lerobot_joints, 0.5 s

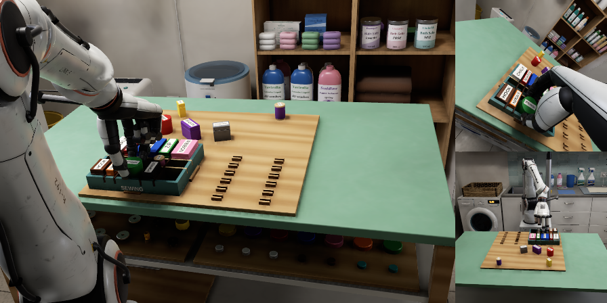R joints -20 -21 138 -33 34 29, 475 123 67, 2 1 -100, 100 0 2, 41, tips 21 33 176, 34 95 178, 9 95 178, -14 61 79, -31 60 72. Torso joints 412. Base. Camera -332 -343 559, 84 26 -47, 25 -97 -8
{"j1.pos": -19.7, "j2.pos": -20.8, "j3.pos": 137.8, "j4.pos": -33.3, "j5.pos": 33.6, "j6.pos": 29.5, "grip.pos": 30, "thumb_x.pos": 21.2, "thumb_y.pos": 33.2, "thumb_z.pos": 176.2, "index_x.pos": 33.5, "index_y.pos": 95.5, "index_z.pos": 178.2, "middle_x.pos": 8.6, "middle_y.pos": 95.0, "middle_z.pos": 178.3, "ring_x.pos": -14.2, "ring_y.pos": 60.9, "ring_z.pos": 79.5, "little_x.pos": -31.5, "little_y.pos": 59.8, "little_z.pos": 71.9, "t1.pos": 411.9, "forward.pos": 0.0, "left.pos": 0.0, "turn_left.pos": 0.0}

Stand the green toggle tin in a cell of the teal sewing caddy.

{"j1.pos": -19.9, "j2.pos": -20.7, "j3.pos": 138.5, "j4.pos": -34.5, "j5.pos": 32.5, "j6.pos": 31.3, "grip.pos": 19, "thumb_x.pos": 22.3, "thumb_y.pos": 48.3, "thumb_z.pos": 172.9, "index_x.pos": 32.6, "index_y.pos": 88.0, "index_z.pos": 176.6, "middle_x.pos": 8.2, "middle_y.pos": 87.3, "middle_z.pos": 175.2, "ring_x.pos": -14.6, "ring_y.pos": 60.5, "ring_z.pos": 79.7, "little_x.pos": -30.7, "little_y.pos": 59.2, "little_z.pos": 72.1, "t1.pos": 411.8, "forward.pos": -0.1, "left.pos": -0.1, "turn_left.pos": 0.0}
